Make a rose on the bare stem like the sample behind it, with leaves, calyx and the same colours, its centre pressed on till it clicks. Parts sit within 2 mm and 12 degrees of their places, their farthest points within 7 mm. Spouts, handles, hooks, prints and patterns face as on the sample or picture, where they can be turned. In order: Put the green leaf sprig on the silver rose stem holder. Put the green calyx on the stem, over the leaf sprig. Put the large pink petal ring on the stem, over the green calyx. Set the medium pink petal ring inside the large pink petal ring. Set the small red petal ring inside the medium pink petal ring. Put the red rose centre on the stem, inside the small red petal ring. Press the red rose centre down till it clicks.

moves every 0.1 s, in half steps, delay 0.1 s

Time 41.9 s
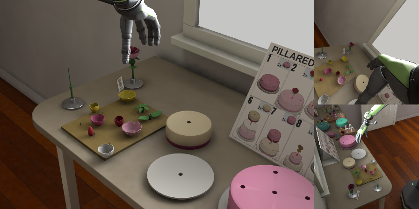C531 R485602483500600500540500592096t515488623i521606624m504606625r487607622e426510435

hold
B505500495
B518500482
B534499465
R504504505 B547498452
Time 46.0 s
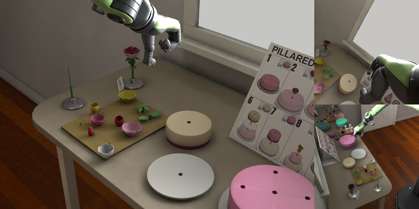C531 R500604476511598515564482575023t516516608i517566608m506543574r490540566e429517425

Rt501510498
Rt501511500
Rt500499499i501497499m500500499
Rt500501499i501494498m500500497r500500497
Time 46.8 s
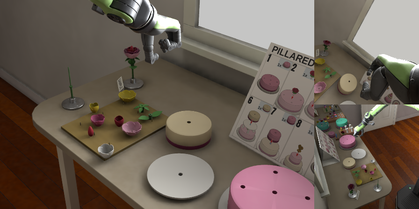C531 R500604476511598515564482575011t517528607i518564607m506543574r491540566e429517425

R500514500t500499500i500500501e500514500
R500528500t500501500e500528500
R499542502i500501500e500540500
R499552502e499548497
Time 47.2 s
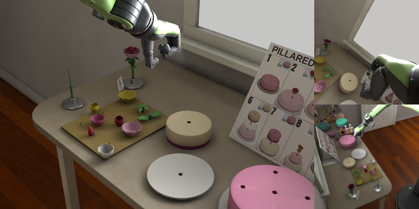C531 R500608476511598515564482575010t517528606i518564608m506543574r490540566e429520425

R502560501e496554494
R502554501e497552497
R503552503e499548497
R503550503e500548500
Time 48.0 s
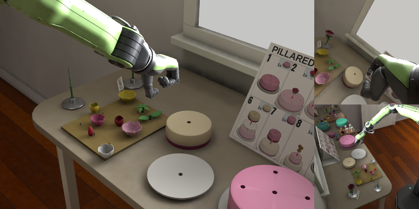C531 R500630475512598514564482574009t517530606i518564608m506543574r490540566e429543424

R503550503e500546500
R503548503e500546500
R503540503e503542503
R504528501e503530503
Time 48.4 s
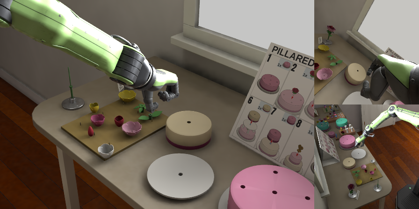C531 R500639476511598514564482574009t517530606i518564608m506543574r490540566e429553425

hold
hold
hold
hold
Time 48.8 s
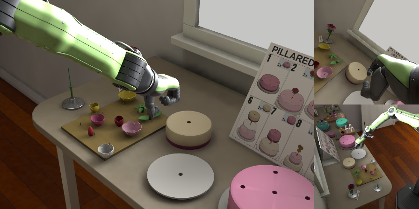C531 R500641476511598515564482575009t517530606i518564608m506543574r490540566e429554425

hold
R501504503500506500500
hold
hold
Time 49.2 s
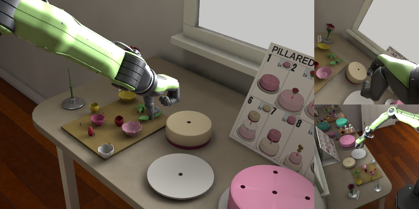C531 R501641476511598514566482573009t517530606i518564608m506543574r490540566e429554425

hold
R498502506505504497500
R498506514510510495500
R494510525520516492500
R490512537525518489500
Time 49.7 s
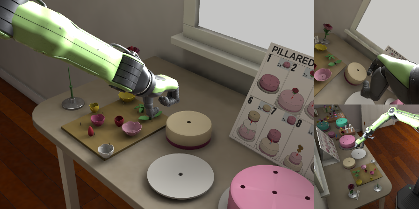C531 R500642478514597518569477569009t517530606i518564608m506543574r490540566e427559422

R486512556523520486500
R484508570518524483500
R484504577514528483500
R485500573510530488500
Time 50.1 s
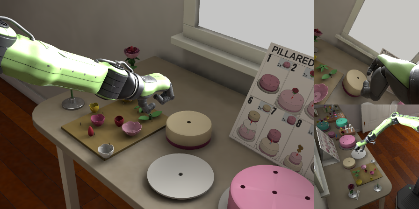C531 R498644490528591529575460552009t517530606i518564608m506543574r490540566e419578418

R486502565508532494500
R490506558506534500500
R492512550505534504500
R495514547503534509500
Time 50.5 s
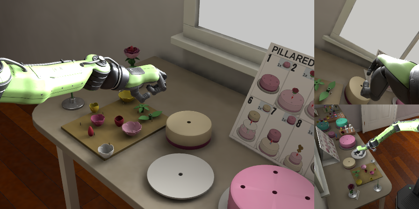C531 R496644503538589526584455531009t517530606i518564608m506543574r490540566e413598426

R496516545502534513500
R495518541501532517500
R497522537498530520500
R497526535496528524500
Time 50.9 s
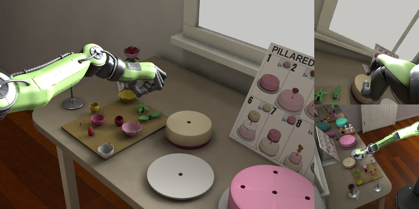C531 R495648512533592519593465510009t517530606i518564608m506543574r490540566e410611443

R499532535496526526500
R499536535495522528500
R499544537495520530500
R497552535495516530500
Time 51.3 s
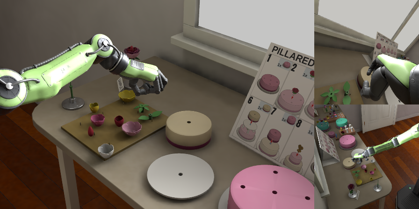C531 R494655519517598512598484494009t517530606i518564608m506543574r490540566e410616462

R498550531496510524500
R499540523496506518500
R498522512
hold
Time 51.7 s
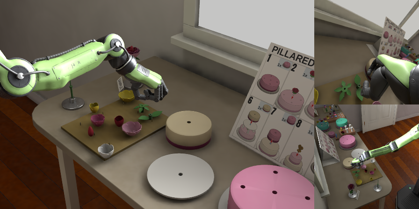C531 R493665525501600509599500487009t517530606i518564608m506543574r490540566e412615474

hold
hold
hold
hold
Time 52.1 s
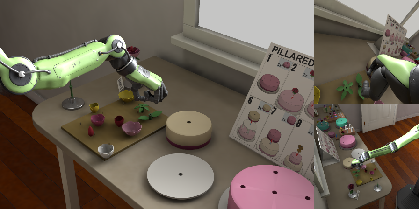C531 R493665525501600509599500487009t517530606i518564608m506543574r490540566e412615474

R502514501500498500500
R503530499500496500500
R502538501500494500500
R502536501500492500500
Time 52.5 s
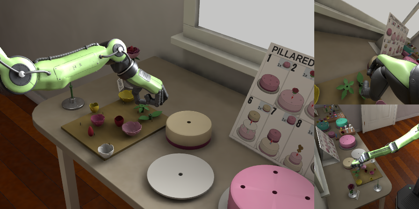C531 R493670525501600509599500490009t517530606i518564608m506543574r490540566e411615475

R502534501500494500500
R500530500500494500500
R500524500
R500518500501496498500
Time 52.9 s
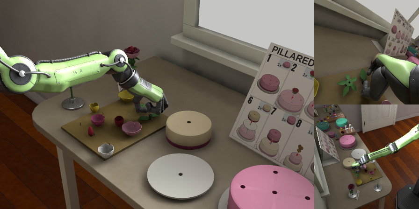C531 R493677525500600508600500494009t517530606i518564608m506543574r490540566e411615476

R500510500
hold
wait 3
R501502498t500505500i500495500
hold
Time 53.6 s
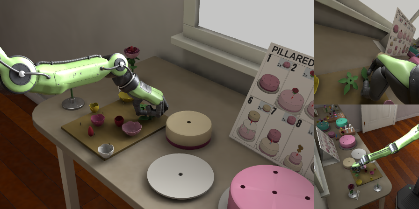C531 R493678525501600509600500495009t517530606i518564608m506543574r490540566e410616476

hold
R498500499i500495500
Rt500501500i500495500
Rt500501500
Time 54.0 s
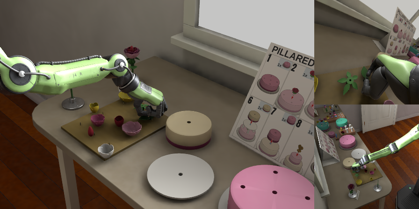C531 R493678524501600509600500495001t517535606i518558608m506543574r490540566e410616476

Rt500499499i500499499
Rt501502498i501498498m500500498r501500498
R499494502m500500497r501500497
R499486502t501504499i501497499m500500497
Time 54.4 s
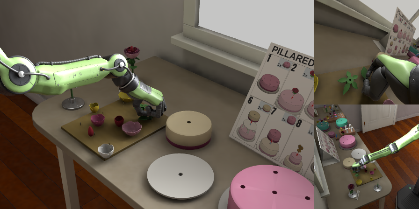C531 R493678524501600509600500495001t518534605i519557607m506543573r490540565e410616476

R499474502500504500500t500503499m500500497r500500497
R496466501499506502500i500496499m500500497r500500497
R476450509t500503499m500500497
R454440519t500504499m500500497r500500497
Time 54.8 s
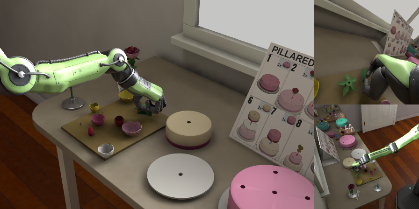C531 R492672525501600508600500492000t518535606i519556608m506543569r490540561e410616474

R434436529500494500500i501496498m500500497r500501498
R422440534500488500500m500500497
R412448539500482500500
R409452540500478500500m500501498r499501499
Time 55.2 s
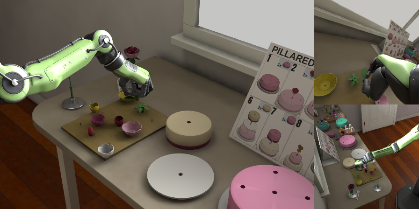C531 R479660530501600509600499498000t518535607i519556608m506543565r490541558e405620469

R406456543499474502500
R404460545499470502500
R402464544499468502500
R404466543500466500500
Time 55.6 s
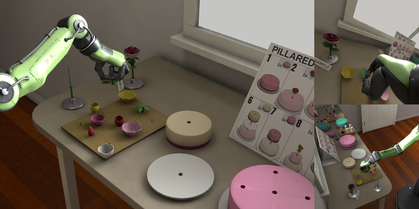C531 R460651538499600508599500517000t518535607i519556608m506544564r489542558e397625470

R404470543500464500500
R407472542499464502500
R409476540499464502500
R416482538500466500500
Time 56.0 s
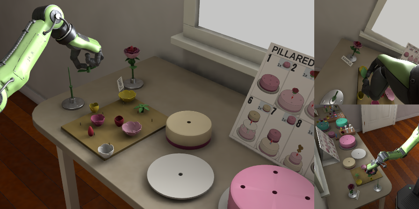C531 R440644546497600508591500541000t518535607i519556608m506544564r489542558e387630475

R433490531500472500500
R453498523499480502500
R475502513499490502500
R490502505500496500500
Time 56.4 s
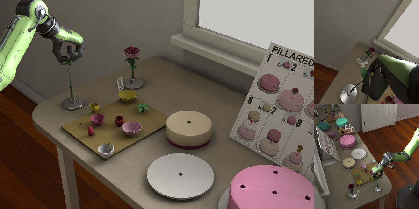C531 R428642552495600507582500557000t518535607i519556608m506544564r489542558e379632479

hold
hold
R502504501506514506500
R502506501511524512500
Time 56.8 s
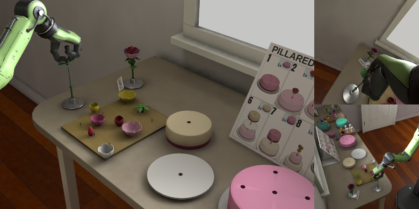C531 R428642552495600507582500558000t518535607i519556608m506544564r489542558e379632479

R503508499509522511500
R503508499504512506500
R501510498501504503500
R500512500
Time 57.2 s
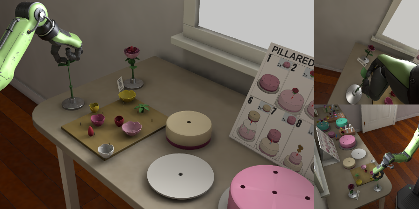C531 R428644552490599514589503546000t518535607i519556608m506544564r489542558e379632478

R500514500
R500518500
R500528500500498500500
R500538500
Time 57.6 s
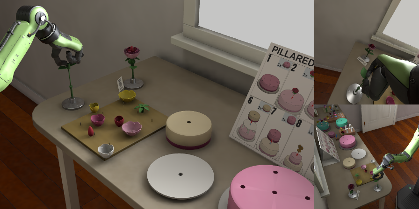C531 R428648552490598514589503546000t518535607i519556608m506544564r489542558e378632476

R498542499500498500500
R498544499500498500500
R499544502
R500542500500498500500
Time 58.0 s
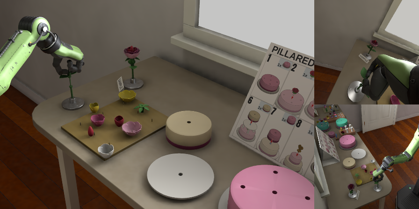C531 R428656552489598513588503548000t518535607i519556608m506544564r489542558e375633474

R500530500
R500516500
hold
hold
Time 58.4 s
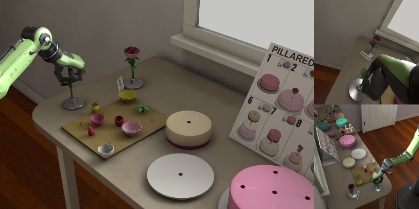C531 R428662552489598513587503548000t518535607i519556608m506544564r489542558e374634473

hold
R500494500t500502499i500498499
R500490500t501500500i500499500
R500482500t500498500i500502500
R503478505t500497500i500503500
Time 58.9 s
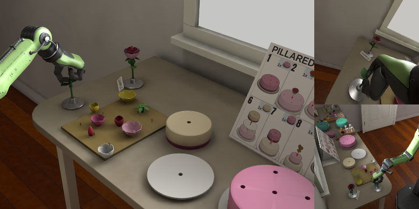C531 R428661552489598513587503548000t518535607i519556608m506544564r489542558e375633473

R511484531500496500500t500495501i500506500m500500501
R517498552500492500500t499489500i498513499m500499505r500499504
R516512541t497481503i497520500m500500506r500499505
R509522511500500500500t497483509i497524512m500500506r501498506
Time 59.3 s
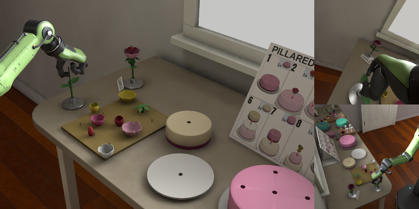C531 R430658559489599513586503551013t517526607i518566608m506544567r489541560e377632480

R505516485500504500500t499480516i498526518m500500505r501499505
R505506472500508500500t500482514i499518514m500500504
R510500468500510500500t502486508r500500502
R519500468500514500500t500493502i500502501
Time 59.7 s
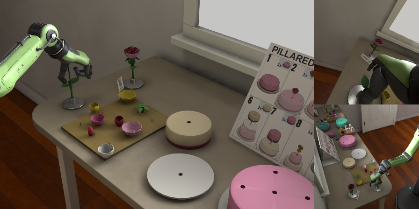C531 R432661556489598513588503548053t516501624i515595625m506544573r490540565e377632476

R526500472500514500500t499498500i500501500m500500501
R528500478500514500500
R521500486500510500500
R513500492
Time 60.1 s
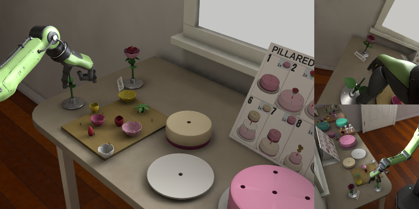C531 R437661551490598514592503539057t515498624i515596625m506544574r490540566e381632473

R507500498
hold
R500498500500500500500
hold
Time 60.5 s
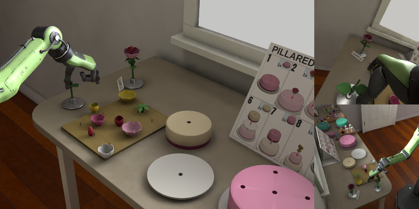C531 R438661550491599514592503538058t515497624i515596625m506544574r490540566e381632473

R500496500t500504500i500495500
R500478500500502500500t501508497i500489492
R502452501500504500500t500512491i500488490
R507426498500508500500t500512485i501487483
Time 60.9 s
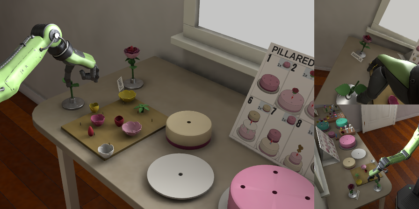C531 R438656550491599515593503537043t515506622i515585619m506544574r490540566e383631473

R521420494498512499500t500510485i501489488
R553458485499518497500t501511490i501490493
R583506476497524497500t501512495i501491498
R600538469494526498500i501495500
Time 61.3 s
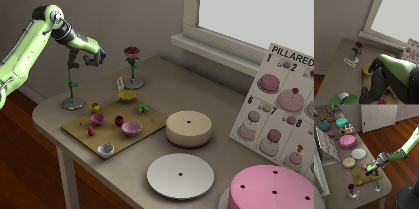C531 R448648547494599514597502525023t516520607i517572608m506544574r490540566e391628475

R603544468494524498500t501503499i501496500
R603546468495520496500i500498500
R601548467495518496500
R600548469497516497500t500502500
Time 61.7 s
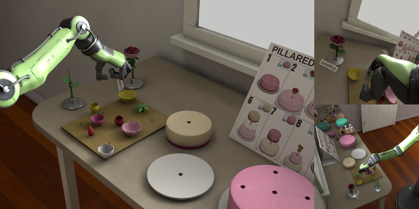C531 R469657541497599511599502510018t517523606i517568608m506544574r490540566e401623475

R596546470497512497500t500501500i501498499
R578538473497508497500t500503500i501496499m500500497r500500497
R557526478497504497500t500501500i500499500m500499500r499500500
R529514488t500503500i500498500m500500499r500500499
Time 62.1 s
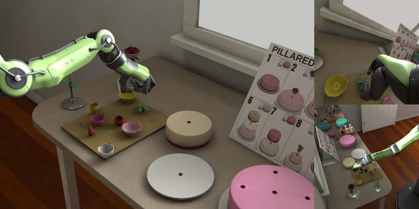C531 R485666536499600509600501503014t517526606i518565607m506544573r490540564e408617478

Rt500501500i499502501m500500502r500500502
hold
Rm500500501
hold
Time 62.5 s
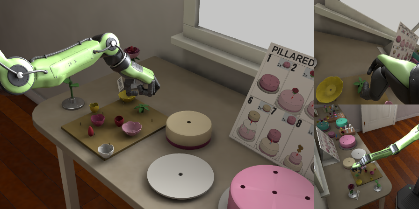C531 R486666535500600509600500503014t517527606i517567608m506544574r490540566e408617478

hold
R500516500500498500500
R500532500500496500500
R500542500500494500500
R500540500500494500500
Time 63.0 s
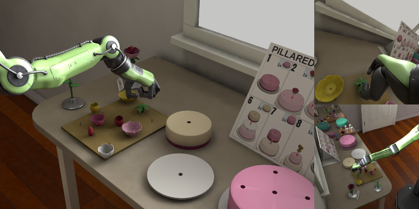C531 R486670535499600509600500505014t517527606i517567608m506543574r490540566e408617479

R499530502500496500500
R499518502
R500508500
hold
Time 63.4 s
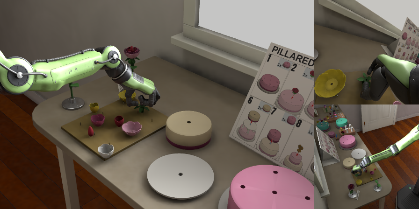C531 R486676536499600509600500508014t517527606i517567608m506543574r490540566e407617480

hold
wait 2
Rt501504500i501496500
R499502502i501495500
Rt501504500i501495500
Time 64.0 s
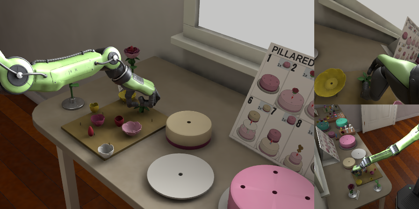C531 R486676535499600509600500508011t517528606i518566608m506543574r490540566e407617480

Ri500495500
R500500500t500502500i500495500
Ri500495500
Rt500497500i501495500
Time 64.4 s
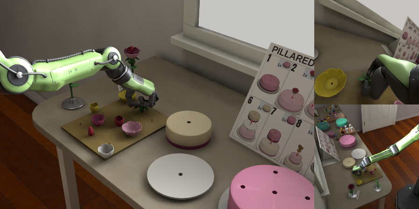C531 R486676536499600509600500508005t518531606i518560608m506543574r490540566e407617480

R500500500t500499500i500499500
R500494500t500503499i500498499m500500499r500500499
R500486500t500505499i500498498m500500497r500500497
R499476502t500505499i500497498
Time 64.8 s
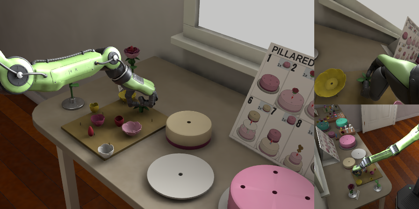C531 R487676536499600509600500508005t518531606i518558608m506543574r490540566e407617480

R493466502500504500500i501495497m500500497r500500497
R475448507t500503498i501495498m500500497r500500497
R454432513500500500500t500502498i501496498m500500497
R433430520500492500500i500497499m500500497r500501498
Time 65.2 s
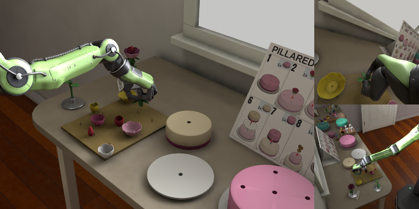C531 R483667536499600509600500506004t518532607i518558608m506544570r490540562e406619476

R418436526500488500500
R409444528500482500500i501496498
R407448529499478502500i501495497r500501499
R404454530499474502500t500503498m500501499
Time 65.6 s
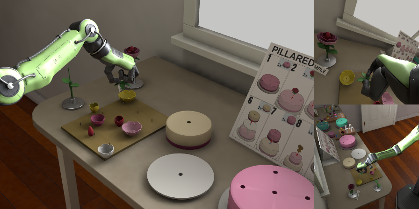C531 R467654541499600509599499516004t518532607i518559609m506544567r490541560e400623473

R402458532499472502500m500501498r500501498
R399462533499468502500
R397464532499466502500r500500498
R402468532500466500500m500500499
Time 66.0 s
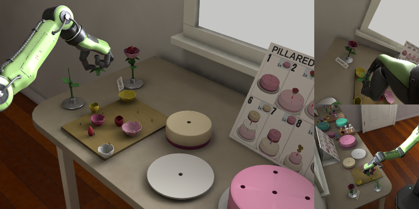C531 R447645547497600508593500536004t518532607i518559608m506545566r490542558e390628476

R407474529500466500500
R425486524499472502500
R448496519499480502500
R472502510499488502500t500502499i501496498
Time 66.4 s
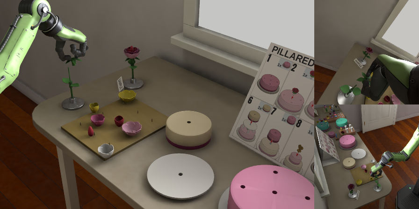C531 R430640551496600507584500555004t518532607i518559608m506544565r490542557e381631480

R488502505500496500500t500501499m500500501r500500501
Rm500500502r500500502
hold
Rm500499502r500499502
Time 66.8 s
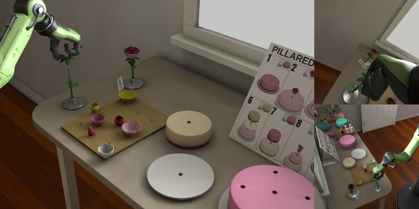C531 R427641552495600507582500558004t518532607i518559608m506544566r490542559e379632480

R502506501502502501500
R502512501503504503500
R501514498501504503500
R500512500
